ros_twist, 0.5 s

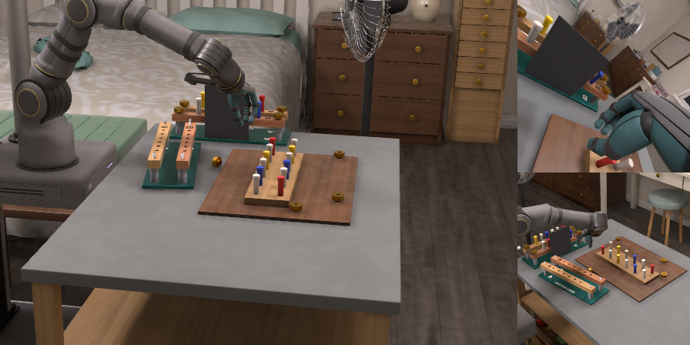R 534 12 100, 7 13 -99, 43 89 15, 15, tips 12 26 104, 17 53 105, 3 53 105. Base. Camera 834 -1861 662, -13 93 -34, 99 15 2

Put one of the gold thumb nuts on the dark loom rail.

twist: {linear: {x: -0.019, y: 0.008, z: 0.000}, angular: {x: 0.00, y: 0.00, z: 0.10}}
gripper: {position: 0.016}
thumb: {thumb_x: 0.000, thumb_y: 0.000, thumb_z: 0.000}
index: {index_x: 0.000, index_y: 0.000, index_z: 0.000}
middle: {middle_x: 0.000, middle_y: 0.002, middle_z: 0.001}
cmd_vel: {linear: {x: 0.000, y: 0.000}, angular: {z: 0.000}}
